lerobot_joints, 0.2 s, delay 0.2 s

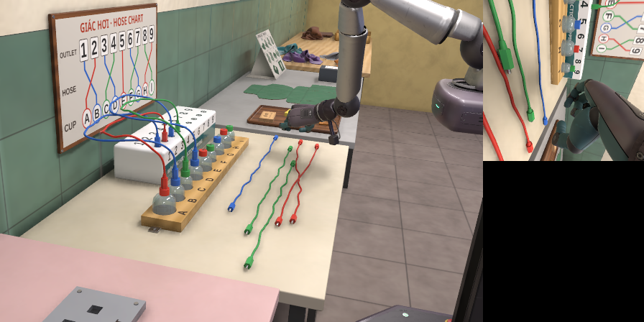R joints -3 70 -21 111 13 -57 -40, 537 -216 84, 25 -75 -61, 96 28 5, 14, tips 17 26 106, 17 68 108, 6 43 74, -10 40 66, -21 39 60. Torso joints 794. Base. Camera 368 1385 566, 19 -92 -35, -97 -23 6
{"j1.pos": -2.7, "j2.pos": 70.5, "j3.pos": -21.3, "j4.pos": 111.3, "j5.pos": 12.7, "j6.pos": -56.7, "j7.pos": -40.3, "grip.pos": 15, "thumb_x.pos": 16.9, "thumb_y.pos": 26.0, "thumb_z.pos": 106.1, "index_x.pos": 17.3, "index_y.pos": 67.7, "index_z.pos": 107.6, "middle_x.pos": 6.0, "middle_y.pos": 43.3, "middle_z.pos": 73.8, "ring_x.pos": -9.8, "ring_y.pos": 40.3, "ring_z.pos": 66.0, "little_x.pos": -21.2, "little_y.pos": 39.0, "little_z.pos": 59.5, "t1.pos": 794.4, "forward.pos": 0.0, "left.pos": 0.0, "turn_left.pos": 0.0}

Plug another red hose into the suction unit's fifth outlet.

{"j1.pos": 6.4, "j2.pos": 70.9, "j3.pos": -24.2, "j4.pos": 101.6, "j5.pos": 15.8, "j6.pos": -40.0, "j7.pos": -38.0, "grip.pos": 15, "thumb_x.pos": 16.9, "thumb_y.pos": 26.0, "thumb_z.pos": 106.1, "index_x.pos": 17.3, "index_y.pos": 67.6, "index_z.pos": 107.6, "middle_x.pos": 5.7, "middle_y.pos": 43.2, "middle_z.pos": 73.2, "ring_x.pos": -9.9, "ring_y.pos": 40.6, "ring_z.pos": 65.8, "little_x.pos": -21.0, "little_y.pos": 39.0, "little_z.pos": 59.6, "t1.pos": 794.4, "forward.pos": 0.0, "left.pos": 0.0, "turn_left.pos": 0.0}
